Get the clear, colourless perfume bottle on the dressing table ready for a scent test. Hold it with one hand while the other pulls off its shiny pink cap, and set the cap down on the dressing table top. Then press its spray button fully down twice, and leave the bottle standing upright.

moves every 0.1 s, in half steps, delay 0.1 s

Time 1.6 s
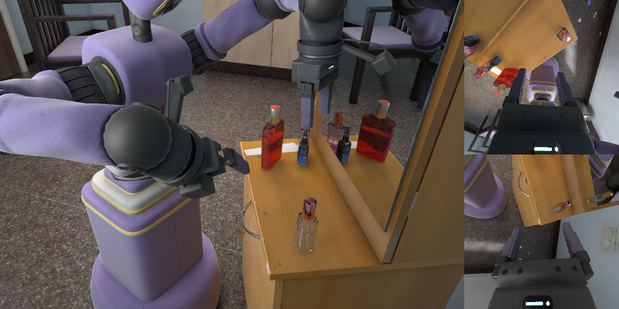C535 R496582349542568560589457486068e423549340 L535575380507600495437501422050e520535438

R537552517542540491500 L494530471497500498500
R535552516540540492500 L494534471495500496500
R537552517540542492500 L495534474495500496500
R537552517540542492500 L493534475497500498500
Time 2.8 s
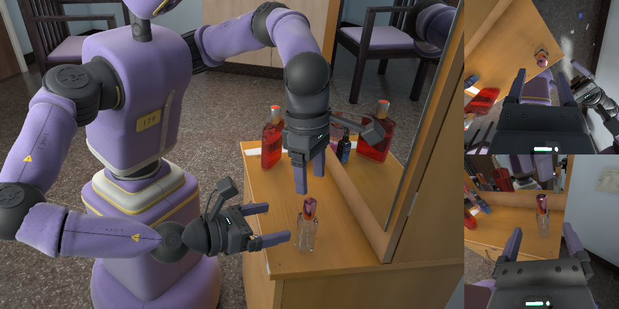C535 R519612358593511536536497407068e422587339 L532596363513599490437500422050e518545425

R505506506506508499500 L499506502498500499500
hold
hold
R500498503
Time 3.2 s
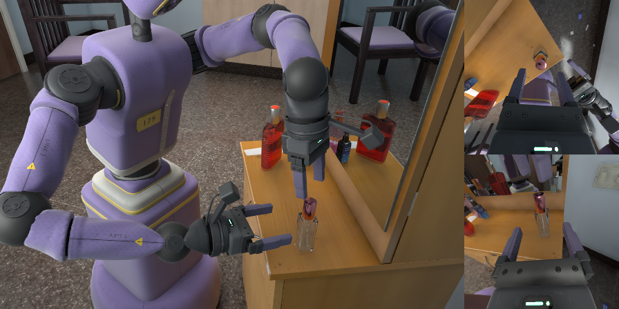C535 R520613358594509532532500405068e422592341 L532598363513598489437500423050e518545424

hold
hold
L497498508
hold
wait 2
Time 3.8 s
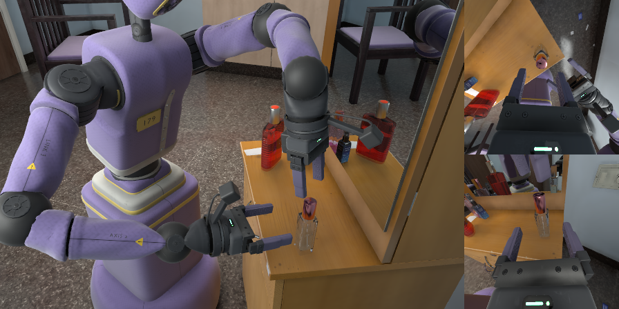C535 R520613358594509532532500405068e422592341 L532598363513598489437500423050e519545425

R506506505 L499504504e496504489
R516516509 L499508504
R529524514 L500512503
R541530515 L502518501
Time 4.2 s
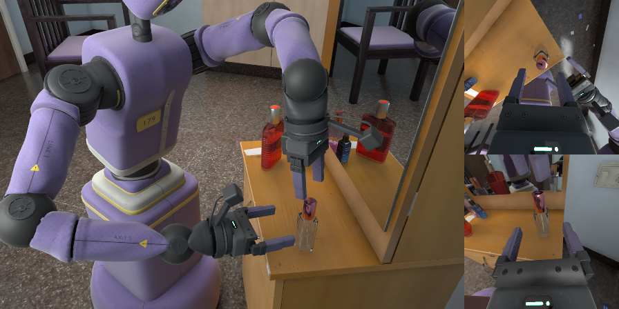C535 R522615359594509532532500405068e424593342 L532599363513598489437500423050e518545425

R546528519501500498500 L503524502
R546522519 L503528502
R537514517498500499500 L500526503
R525506513497500500460 L499526502
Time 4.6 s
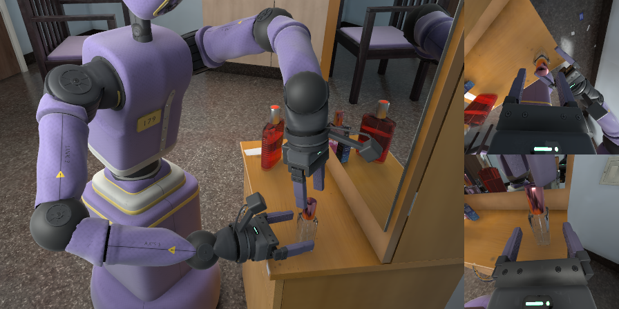C535 R532621362594508532532501405068e434599345 L533604363513598489437500423050e519547424

R512502507499500502460 L500524503
R505500504500500500460 L500520503
R500498503500502500460 L499514502
R498498503500502500460 L499508502500500500460
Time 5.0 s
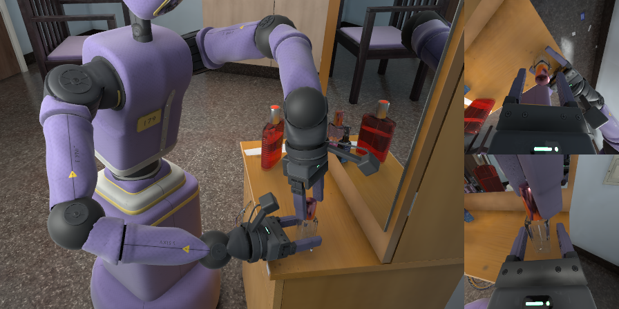C535 R536623363594508532533500405041e438600347 L533610363513598489437500423050e520550423

L499504504500500500460
L499502504500500500460
hold
L498498503500500500464
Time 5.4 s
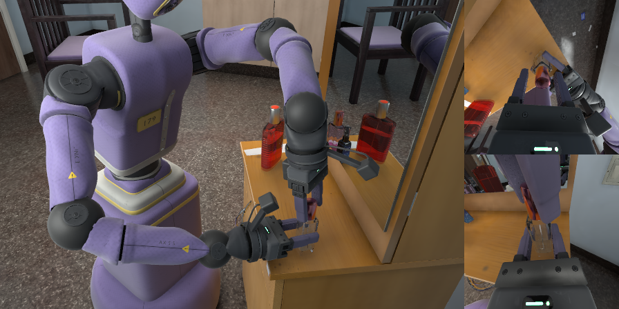C535 R536623363594508532532500405030e438600347 L534611362513599489437500423036e520551423

hold
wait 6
R498496503
hold
R499496504
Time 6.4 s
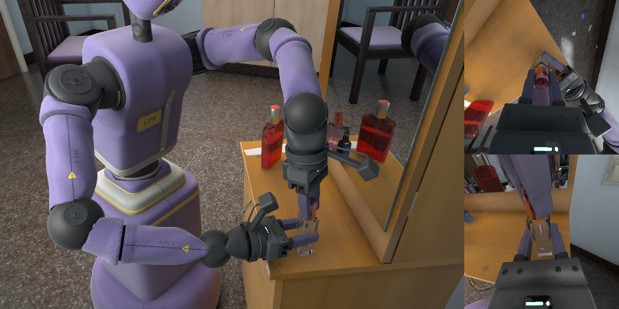C535 R536623364594508532532500405030e438600347 L533611362513599489437500423022e520551423

L499500504
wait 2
L498494503
L498486503
L498478503
R498500503 L499470504
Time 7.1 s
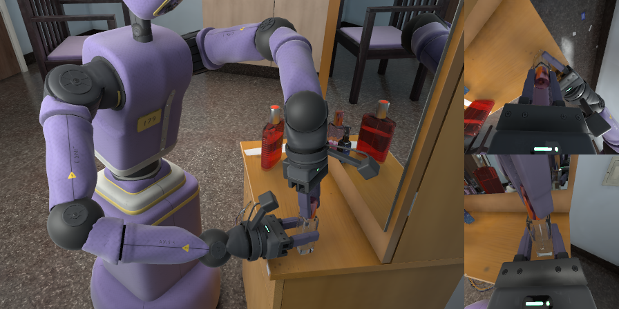C535 R536622364594508532532500405030e438600347 L534610362513599489437500423022e520551423

L499464504
L498460503
L498464503
L499470504e491492496
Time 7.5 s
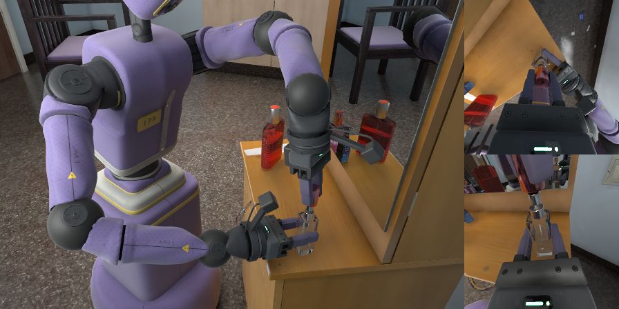C535 R536623364594508532532500405030e438600347 L534603362513599489437500423022e519548423

L499482504
hold
hold
hold
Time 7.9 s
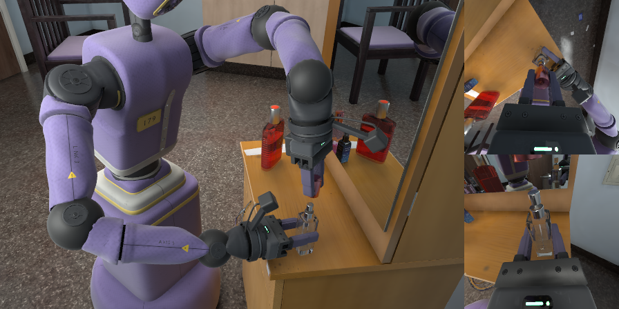C535 R536623364594508532532500405030e438600347 L534599362513599489437500423022e518546423

hold
L506500512
L518500523
L531502533
L539510541
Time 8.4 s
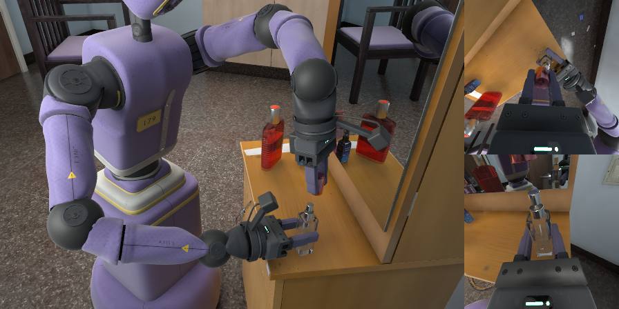C535 R536623364594508532532500405030e438600347 L537599365513599489437500423022e519546425

L543526546
L544542545
L534558535e519530514
L521570525e516538505
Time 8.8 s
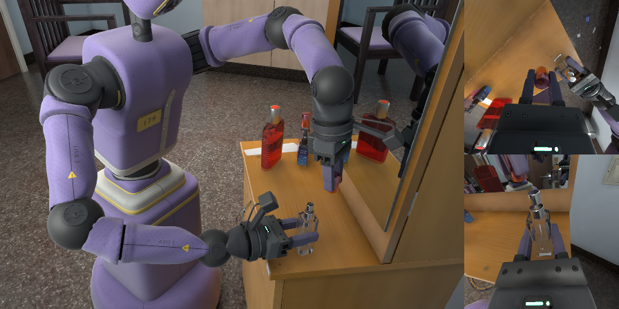C535 R536623364594509532532500405030e438600347 L546606374513599489437500423022e525548433

L513576517e517550500
L507576510
L502570507
L499560504
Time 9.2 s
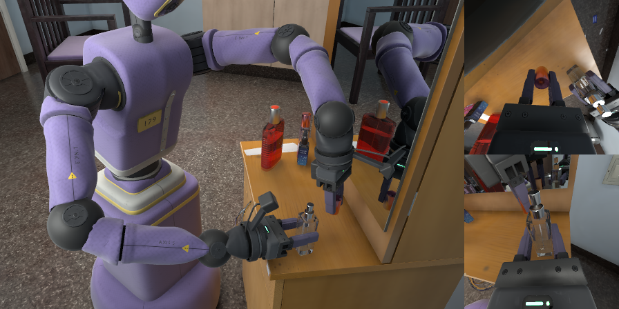C535 R536623364594509532532500405030e437600347 L549623376513599490437500423021e529557434

L498544503
L498530503
L498516503
L496506502498500499519e501520496
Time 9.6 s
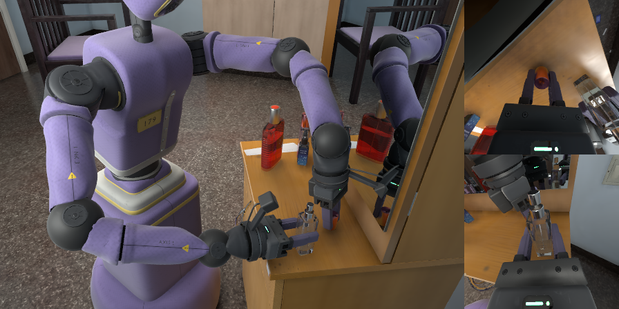C535 R536623364594508532532500405030e437600347 L550633377513599489437500423021e529563432

L498500503e501518498
hold
L498500503
hold
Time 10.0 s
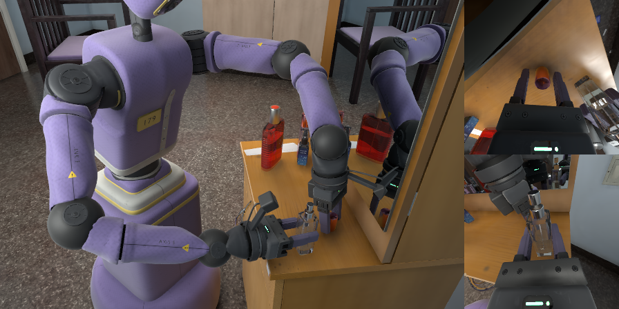C535 R536623364594508532532500405030e438600347 L550634377514598489437500423040e530565433

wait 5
L496498502
hold
hold
hold
L498482503
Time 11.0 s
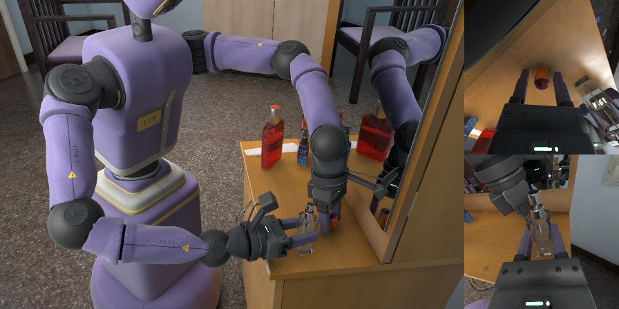C535 R536623364594508532532500405030e438600347 L549634377514598489437500423040e530565433

L496462502
L494440501
L492422497500500500460
L489412492
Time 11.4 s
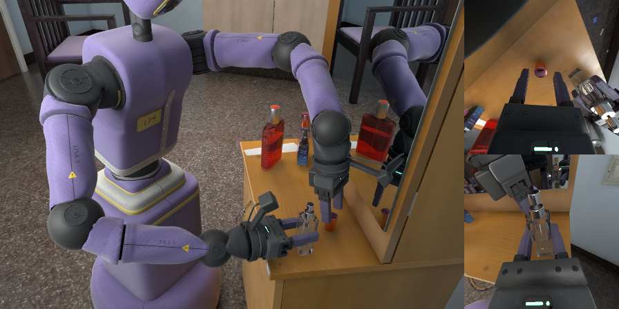C535 R536623364594508532532500405030e438600347 L549624376514598489437500423040e530561434

L481408486
L469412475e476464472
L457426464502500501500e466470455
L450456453
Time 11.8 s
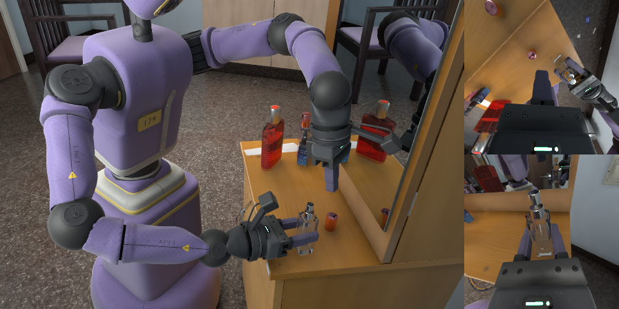C535 R536623364594508532532500405030e438600347 L544605371514598489437500423000e527552433

L447486451
L461512466
L479524485
L491518498
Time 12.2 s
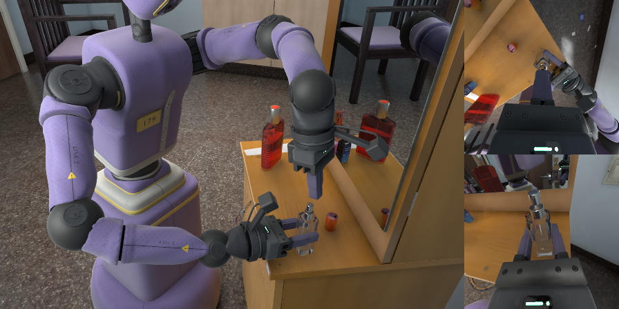C535 R536623364594508532532500405030e438600347 L535603362513599490437501423000e520550424

hold
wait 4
L499500504
hold
hold
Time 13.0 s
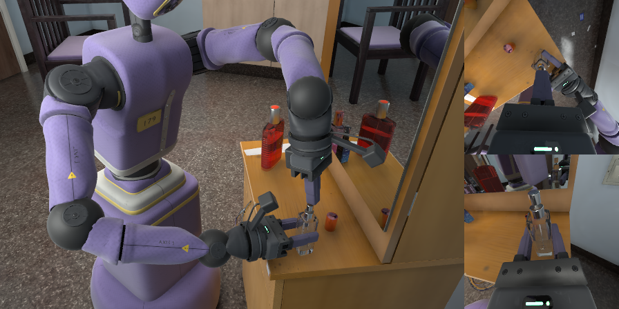C535 R536623364594508532532500405030e438600347 L534605362513599490437500423000e520552423

hold
L498508503
L496516505
L496518505
L499516504
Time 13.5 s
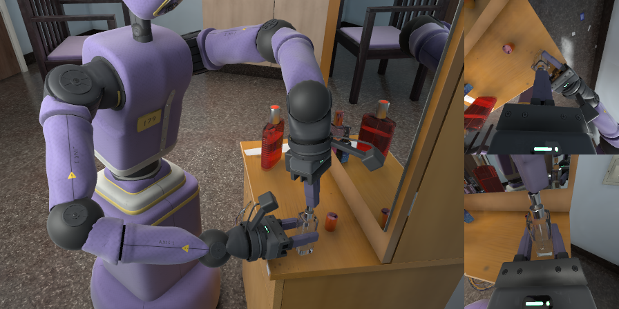C535 R536623364594509532532500405030e438600347 L534607362513599490437500423000e521552423

L499518504
L499518504
L499516504
hold
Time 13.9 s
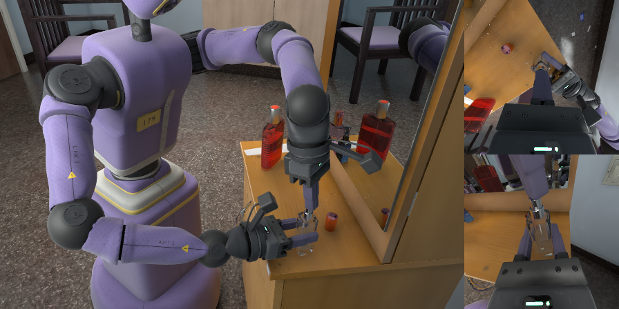C535 R536623364595508532532500405030e438600347 L534608362513598489437500423000e521553423

hold
L499506504
L499496504
L499488504
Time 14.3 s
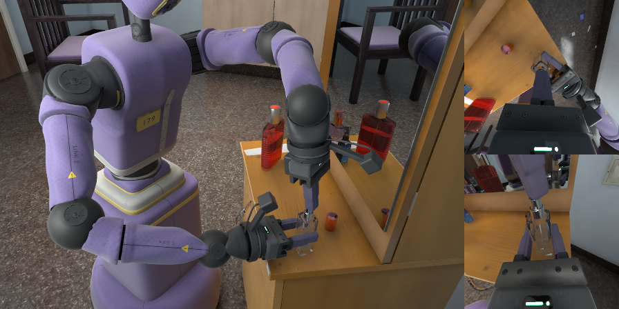C535 R536623364595508532532500405030e438600347 L534608362513599489437500423000e521553423

L499486504
L499488504
hold
L498502503
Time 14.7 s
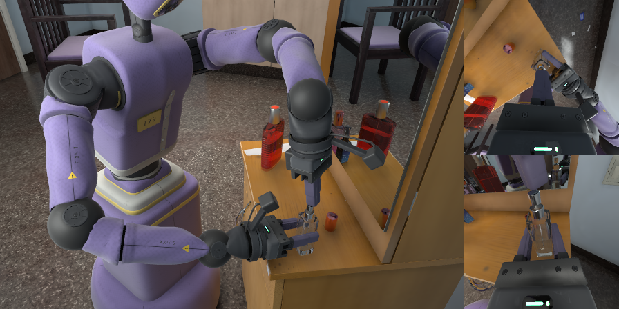C535 R536623364594508532532500405030e438600347 L534605362513599490437500423000e521552423

L498508503
L499514504
L499516504
L499518504
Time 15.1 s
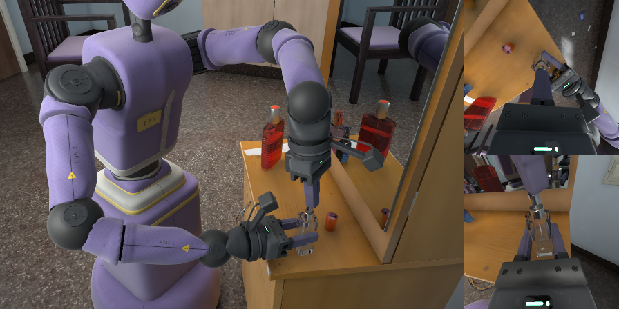C535 R536623364594509532532500405030e438600347 L534607362513599489437500423000e521553423

L499522504
hold
hold
hold
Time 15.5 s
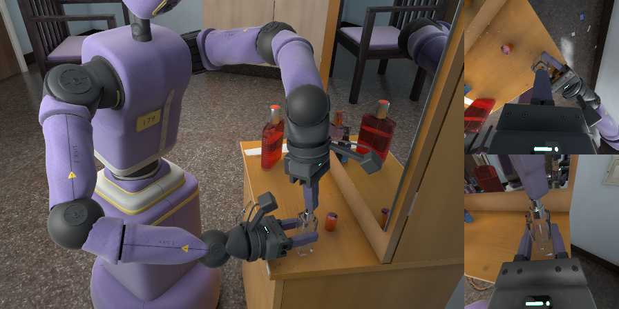C535 R536623364595508532532500405030e438600347 L534608362513598489437500423000e521554423

L499510504e494506491
R499496502500498500538 L501500506
L501484508
L500472513
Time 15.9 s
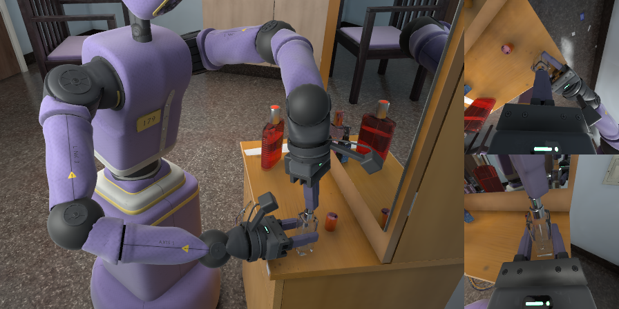C535 R536623364594508532532500405030e438600347 L534607362513599489437500423000e521553423

L499460519
L499452524500500500540
R498498503 L502454531500500500540
R498498503 L504458535500500500540
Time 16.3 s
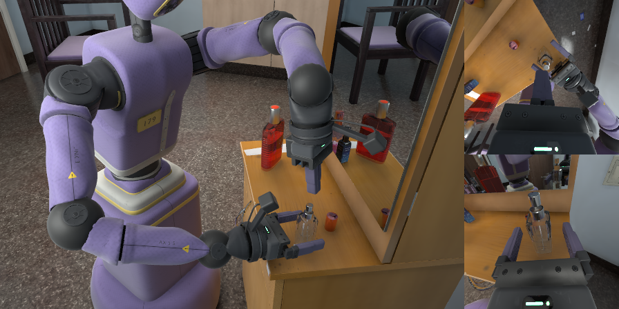C535 R536622364594508533533500405068e438600347 L534599365513599489437500423000e522548427

R487496500 L504466535500500500540
R472494494 L504472535500498500540e507486525
R455488487e466482485 L503480527500498500533e503488517
R443480483500500500500e454476481 L500488520
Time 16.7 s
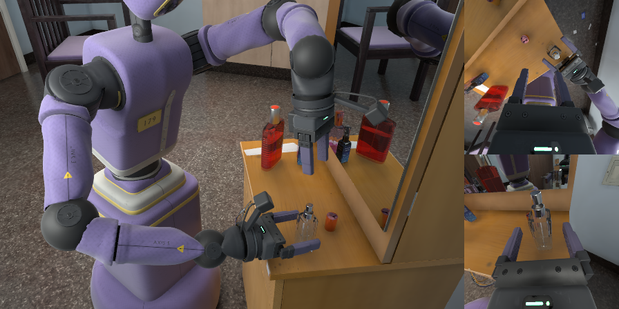C535 R533622363594508532532500405068e435599346 L536592372513598489437500422050e524543434

R441472482e449472482 L499494512
R445468484
R457472488
R472478494
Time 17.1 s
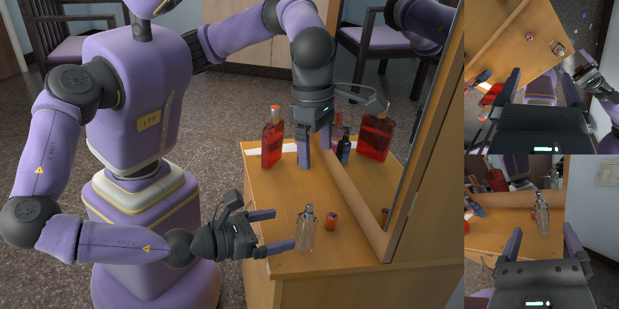C535 R521616359594509532532500405068e422593342 L536590374513599489437500422068e524542436

R487486498
hold
hold
hold
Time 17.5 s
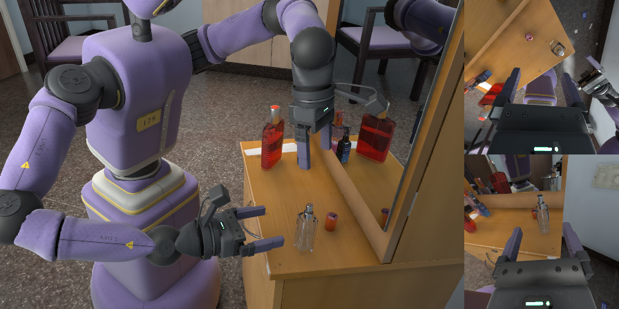C535 R517614357594508532532500405068e419591341 L536590374513599489437500422068e524542436

hold
hold
hold
hold
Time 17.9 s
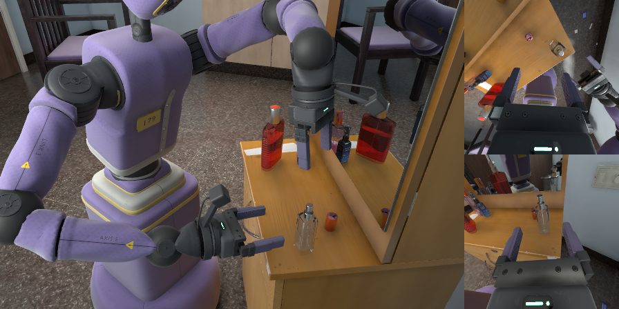C535 R517614357594508532532500405068e419591341 L536590374513599489437500422068e524542436

hold
hold
hold
hold
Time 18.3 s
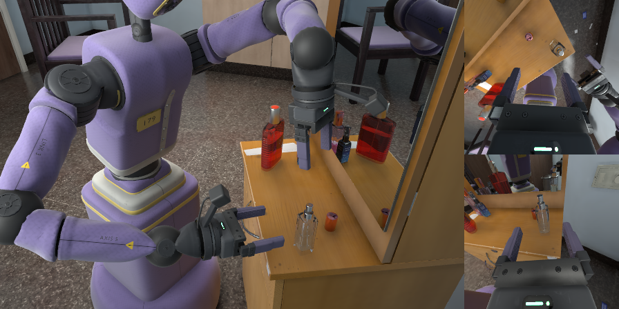C535 R517614357594508532532500405068e419591341 L536590374513599489437500422068e524542436

hold
hold
hold
hold
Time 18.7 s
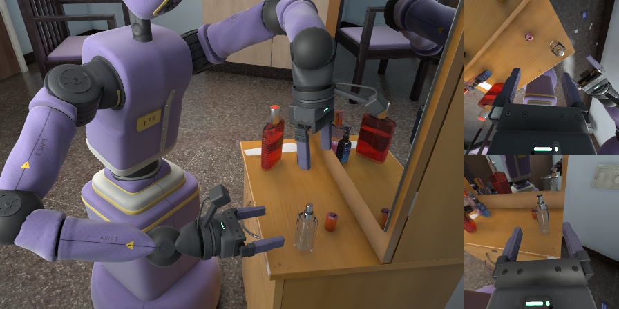C535 R517614357594508532532500405068e419591341 L536590374513599489437500422068e524542436

done
